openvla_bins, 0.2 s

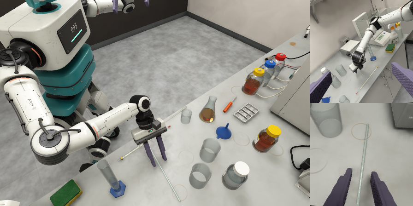R 16 236 733, 27 90 33, -88 37 -29, 40. L -99 -395 720, 0 96 -27, -96 7 27, 128. Camera 747, -2 -66 -75

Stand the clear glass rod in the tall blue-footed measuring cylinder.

125 124 132 128 128 128 79 128 128 128 128 128 128 255
